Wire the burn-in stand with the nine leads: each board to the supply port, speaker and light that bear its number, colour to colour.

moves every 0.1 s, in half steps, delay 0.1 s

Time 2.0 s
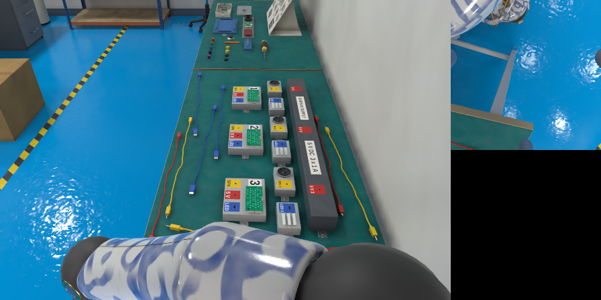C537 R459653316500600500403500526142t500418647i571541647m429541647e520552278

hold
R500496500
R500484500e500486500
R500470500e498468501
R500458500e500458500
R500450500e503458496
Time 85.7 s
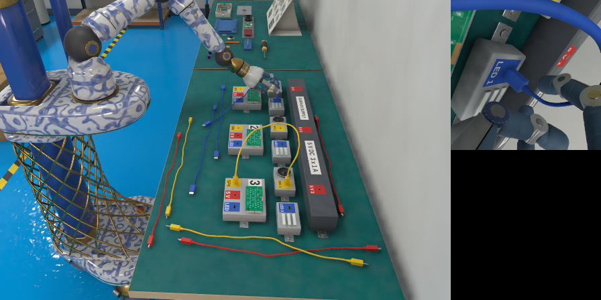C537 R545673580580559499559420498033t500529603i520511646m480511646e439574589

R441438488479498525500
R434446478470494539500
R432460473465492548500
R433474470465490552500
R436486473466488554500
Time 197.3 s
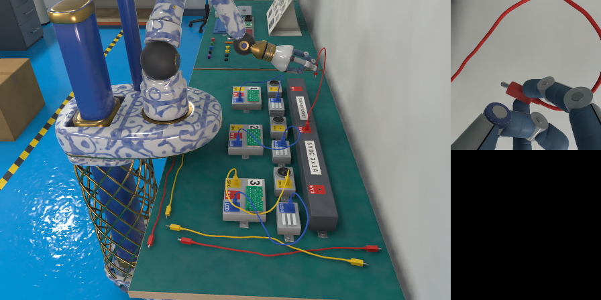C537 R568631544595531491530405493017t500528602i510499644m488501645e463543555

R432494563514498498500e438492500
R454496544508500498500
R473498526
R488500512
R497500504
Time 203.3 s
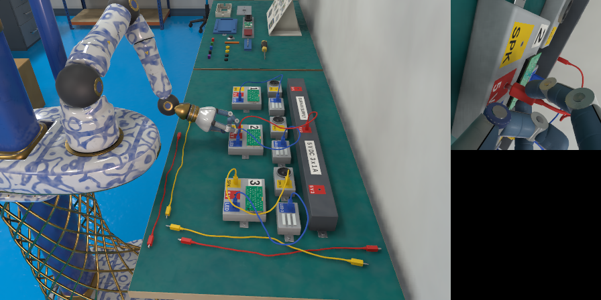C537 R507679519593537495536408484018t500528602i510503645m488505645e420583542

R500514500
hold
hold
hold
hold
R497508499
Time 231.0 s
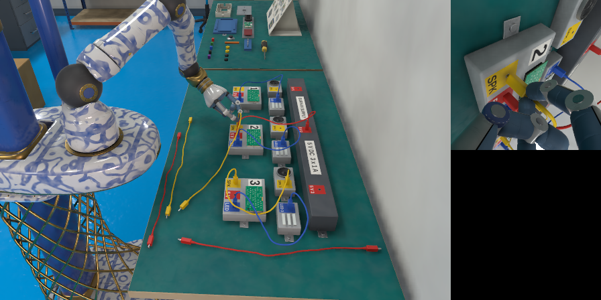C537 R507676532568558455548419467016t500528602i508505645m492506645e459571517

R497530499
R496534502t500500499
R498532501
hold
hold
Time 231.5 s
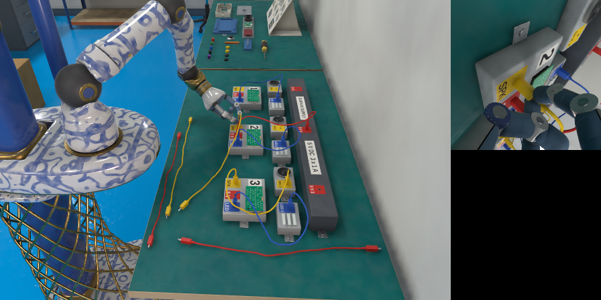C537 R506679533569557455546418467023t500528601i508513646m491514646e459574519

hold
R506512495
R510502493
R508496494
R505494496
Rt500500501
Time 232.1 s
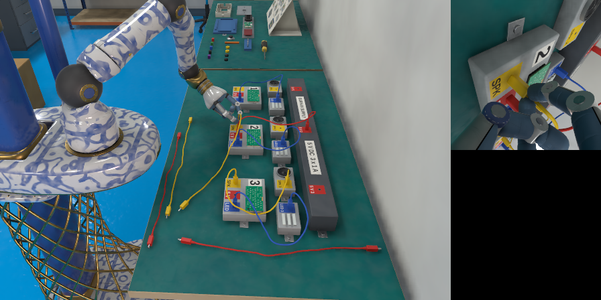C537 R507677532568558455548419467015t500528601i508504645m492504645e459572517

R500502500i485495492m515494491
Rt500500499
Rt500500499
Rt500500501i502502498m499501498
Rt500500501i510505499m490505499
Rt500500501i510505499m490505499
Ri510505498m490505498
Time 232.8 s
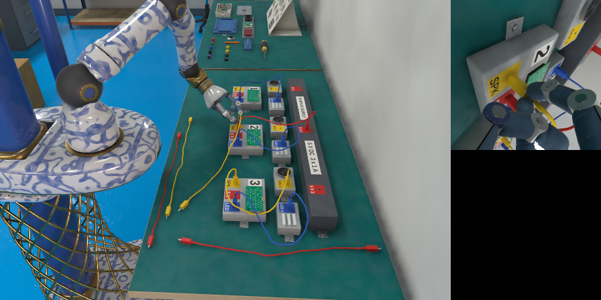C537 R507677532568559455548419467018t500528602i510505644m490505644e459572517

Ri508505501m492506501
Ri504503503m496503503
Ri501502503m499502503
Ri499500502m501500502
hold
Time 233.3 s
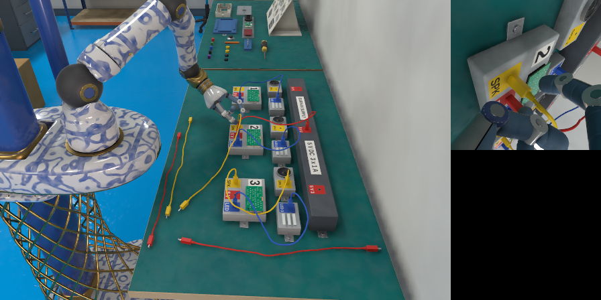C537 R507677532567559455548419467034t500528602i521511646m479512646e459572517

hold
R495490503
R487476506m501500500
R478454504496498506500
R471436496493496512500
R477434465483492526500e497436451
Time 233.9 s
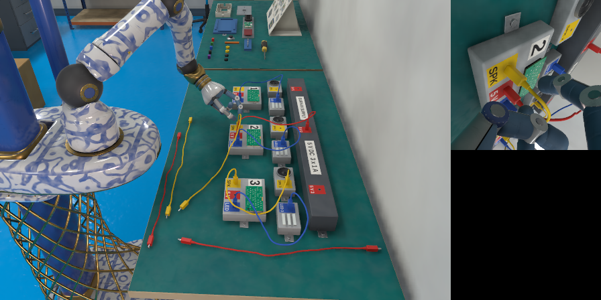C537 R503670532566560455551420469033t500528602i520511646m480512646e456563514

R488444433476488538500e507436430
R498454421473486546500e509444425
R499462423473484550500e507454426
R498466426474482552500e508462428
R501468427476480553500
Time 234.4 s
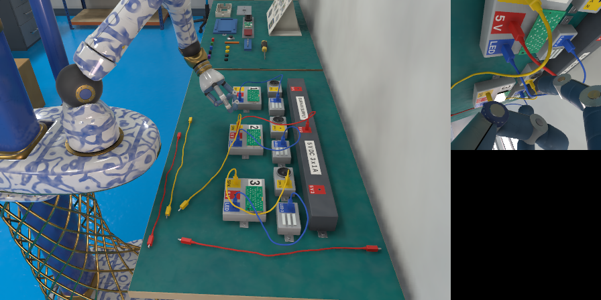C537 R500657515548571449581441494033t500528602i520511646m480512646e458549495

R501470431480478556500
R501472433483476557500
R501472433486476555500
R501472436489476556500
R501472436492476557500
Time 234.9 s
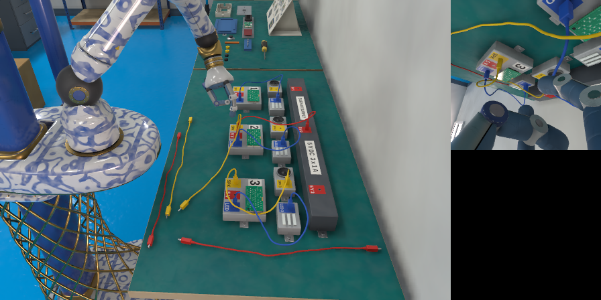C537 R500650498524579444597484519033t500528602i520511646m480512646e458543481

R500472434495474555500
R500472434499474554500e508498443
R501472431500474555500e510504442
R502472428502472556500e509506445
R501470427506474555500
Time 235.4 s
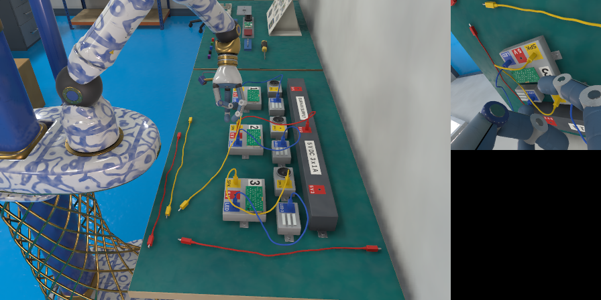C537 R499641477493582443581538544033t500528602i520511646m480512646e460542462

R498468421510476553500
R498466417512476549500
R499466419511480541500
R499468428508484531500
R499478447504490518500
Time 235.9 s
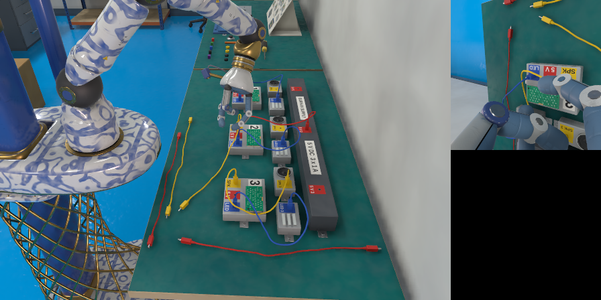C537 R498632456469579447547561563033t500528602i520511646m480512646e459542449

R499486465
R499492483
hold
hold
hold
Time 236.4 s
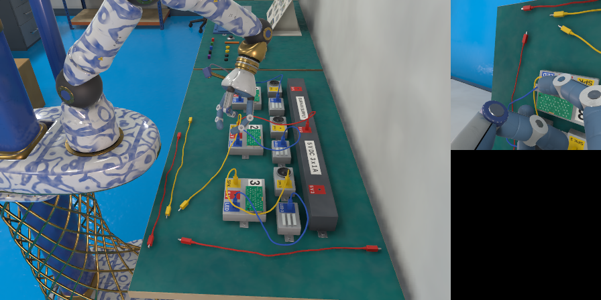C537 R498629449466578447542563565033t500528602i520511646m480512646e457541448

hold
hold
hold
R498500501
hold
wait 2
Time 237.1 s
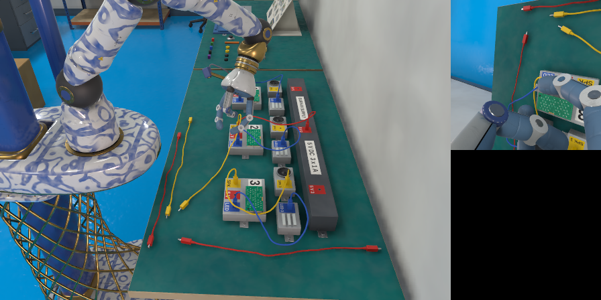C537 R498630450466578447542563565033t500528602i520511646m480512646e457541448

hold
R500500500 B496500500
B483501500
B468501500
B456501500
B454502500
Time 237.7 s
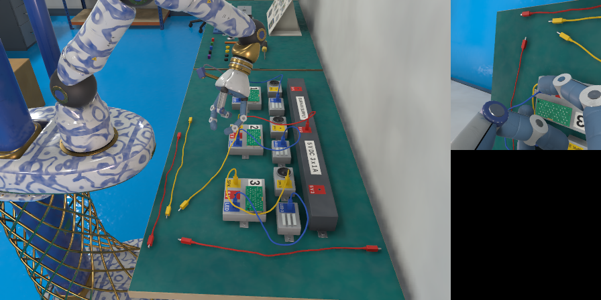C537 R488630451466578447542563565033t500528602i520511646m480512646e445541449

B460502500
B475501500
B490500500
hold
hold
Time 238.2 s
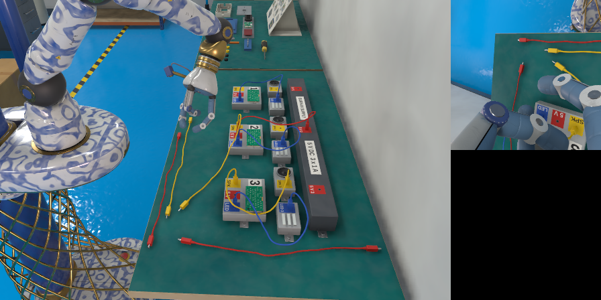C537 R473629452466578447542563565033t500528602i520511646m480512646e433541450

hold
hold
hold
hold
R500500500
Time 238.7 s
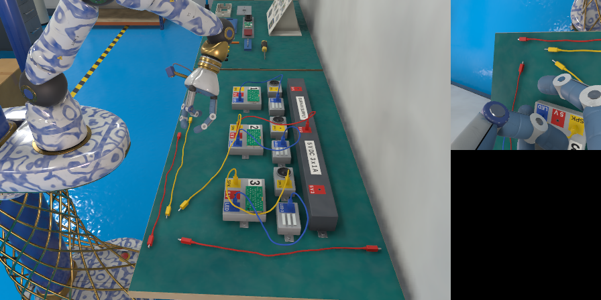C537 R474630452466578447542563565033t500528602i520511646m480512646e433541450

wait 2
R500512500
R500528500
R502554499
R503578501
R503598501
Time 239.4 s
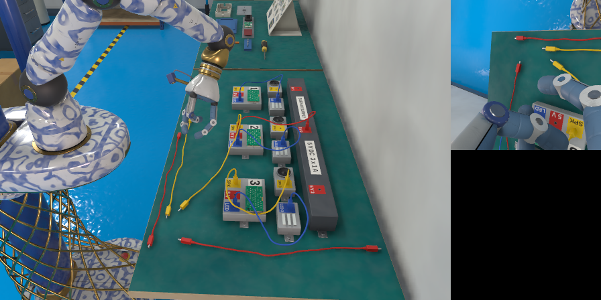C537 R474636452466577447542563565033t500528602i520511646m480512646e437544450

R504610498e552560493
R504616498e554568492
R502614499502500499500e549568497
R497600495e539560499
R495586489e529552495
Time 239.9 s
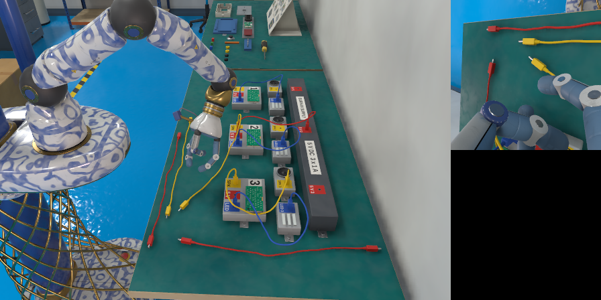C537 R475669451465577447542564565033t500528602i520511646m480512646e453564449

R492560488
R493534490
R495514494
hold
hold
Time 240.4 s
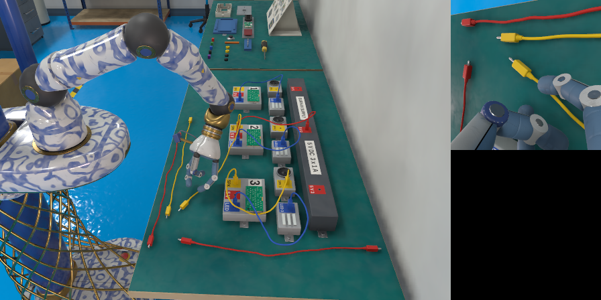C537 R474681449466578447542563565033t500528602i520511646m480512646e455570448

hold
R492506488500498500500
R482512475500496500500
R477514471500496500500
R481516474500496500500
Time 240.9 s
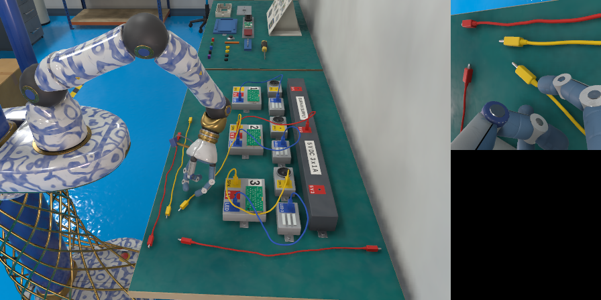C537 R471683445467578446541563566033t500528602i520511646m480512646e455569446

R484520476
R487522482
R493522490
R498520496
R500512500
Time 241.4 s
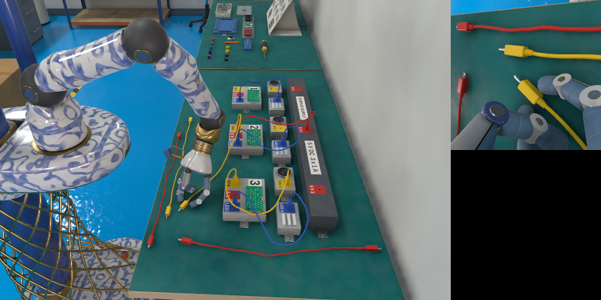C537 R468688441468578446540563566031t500528602i520509646m481509645e456572445

Ri500503502m499503502
Ri500507502m498506503
Ri499510503m498510504
Ri487501501m512500501
Ri484498498m515497498
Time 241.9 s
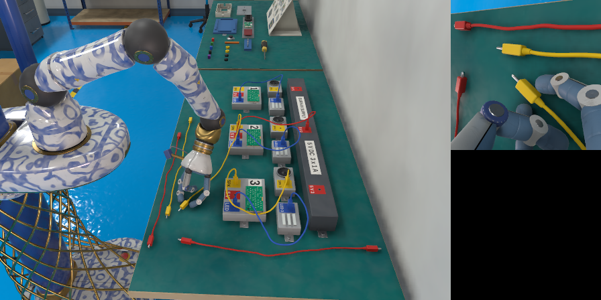C537 R468688441468578446540563566031t500528602i519509646m481509646e456572445

Ri482498496m517498496
Ri480496490m520496491
Ri478496488m522496489
hold
Rm521497489
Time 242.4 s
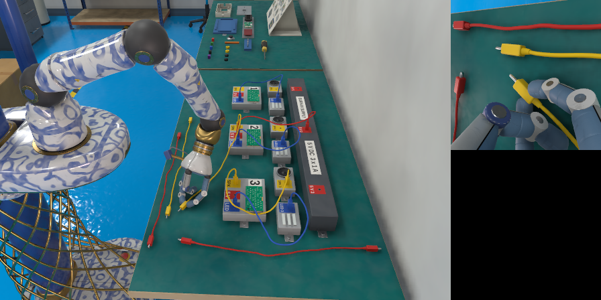C537 R468689441468578446540563566019t500528602i511505646m489504646e456572445

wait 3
Ri479492487m521492487
hold
hold
Ri479496488m521496488
hold
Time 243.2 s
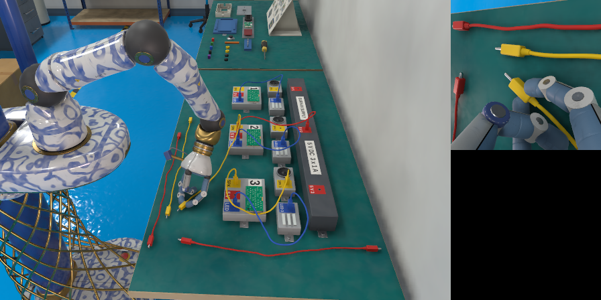C537 R468689441467578446540563566017t500528602i511500645m489500645e456572445

hold
Rt500500499m521496488
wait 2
R500488500
R501470502
R506448508500502496500e480462496
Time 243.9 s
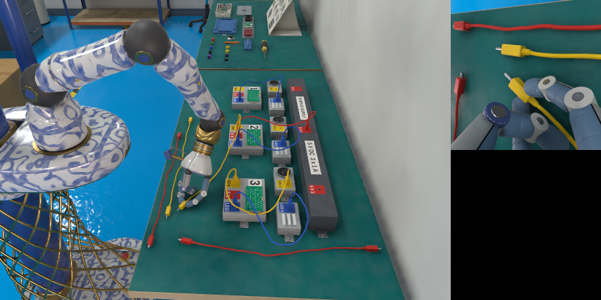C537 R468687441467578446540563566017t500528601i511500645m489500645e455570445

R517428516500504491500e472448502
R532420536498506481500e471442518
R547420553493510472500
R554426563494514468500
R558434567495514462500
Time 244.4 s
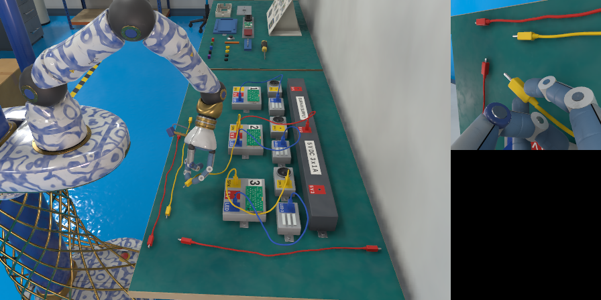C537 R475670448476581446552558563017t500528601i511500645m489500645e449558448

R559442569498516459500
R559448569500518458500
R561452568501518455500
R558456567503518454500e488484535
R558456567506518453500e489486532
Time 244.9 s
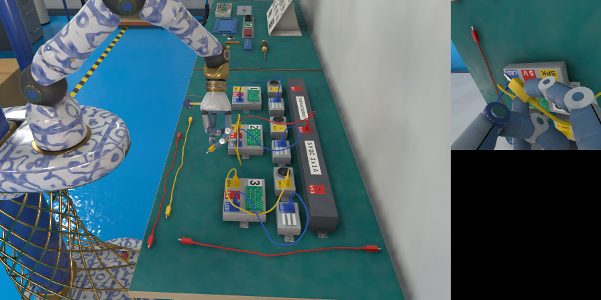C537 R492654467500585447579533552017t500528601i511500645m489500645e444549461

R558458567508518452500e488488535
R558460567511518453500
R558462567514518454500
R558462566515518453500
R558462567518518454500
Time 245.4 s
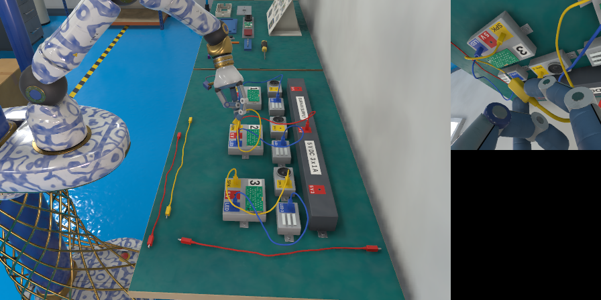C537 R510641488530583453593486535017t500528601i511500645m489500645e440546472

R559462569521516455500
R561464568522516457500
R562468570522514458500
R565472571524514458500e513522532
R568478574525512459500
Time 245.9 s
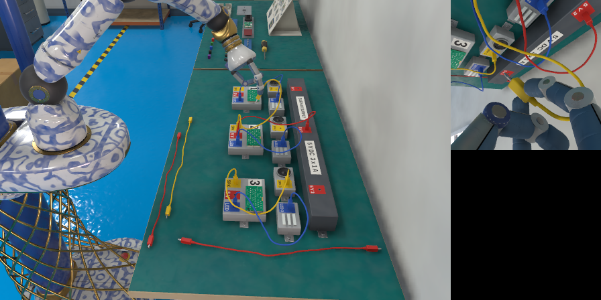C537 R527631508555574462583445513017t500528601i511500645m489500645e441550481

R570490578525510464500
R568512578524508467500
R563538572525508468500
R542572547523506474500
R521602521517502479500
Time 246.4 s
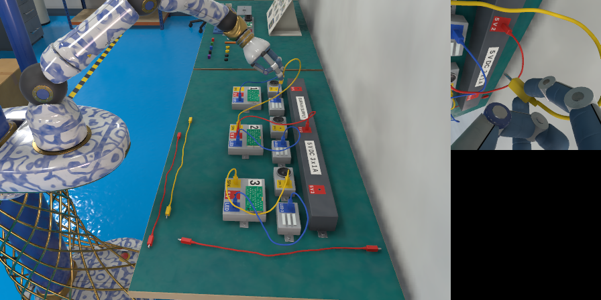C537 R545634528573562471562422489017t500528601i511500645m489500645e448564494

R507616506510500489500e525558519
R501618502e526564517
R498610496e522564518
R496592497e516556515
R497564499
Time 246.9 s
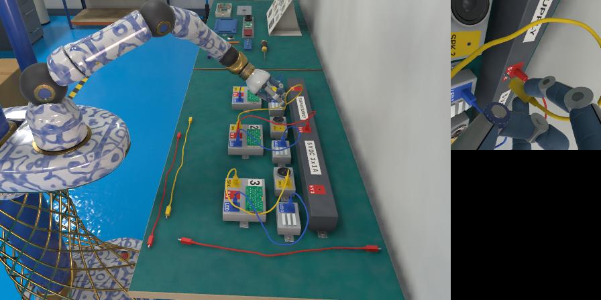C537 R547664530577559474556419483017t500528601i511500645m489500645e453580499

R499538498
R499518498
R500504500
hold
hold
